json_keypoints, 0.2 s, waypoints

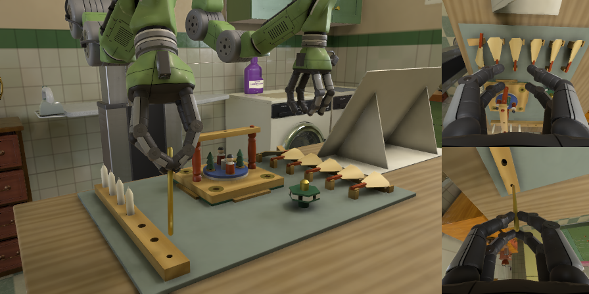R 692 -251 171, 41 -11 -91, 26 97 0, 0, tips 18 -7 145, 18 10 146, -18 4 145, -18 -5 146. L 478 226 173, 0 -7 -100, 100 0 0, 38, tips 18 27 147, 18 -27 147, -18 -27 147, -18 27 147. Base. Camera 1112 -437 309, -82 52 -25, 54 84 -1
{"right": {"points": [642.4, -238.5, 279.2, 689.1, -261.3, 170.6, 694.4, -241.5, 170.6], "thumb": [18.3, -6.8, 145.4], "index": [18.4, 9.6, 146.3], "middle": [-18.4, 4.4, 145.5], "ring": [-18.4, -4.5, 145.7]}, "left": {"points": [478.6, 234.3, 292.5, 507.2, 226.2, 172.7, 449.5, 226.0, 172.9], "thumb": [18.4, 27.0, 146.8], "index": [18.4, -26.7, 146.7], "middle": [-18.4, -26.7, 146.7], "ring": [-18.4, 26.7, 146.7]}, "base": [0.0, 0.0, 0.000]}

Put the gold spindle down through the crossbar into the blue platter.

{"right": {"points": [610.2, -206.0, 296.5, 657.4, -227.3, 187.7, 662.0, -207.8, 187.8], "thumb": [18.3, 23.6, 124.4], "index": [18.4, -35.1, 110.8], "middle": [-18.4, -37.7, 109.5], "ring": [-18.4, 37.7, 109.6]}, "left": {"points": [478.1, 234.7, 292.6, 506.9, 226.5, 172.8, 448.9, 226.3, 173.0], "thumb": [18.4, 27.2, 147.1], "index": [18.4, -27.0, 146.8], "middle": [-18.4, -27.0, 146.8], "ring": [-18.4, 27.0, 146.8]}}
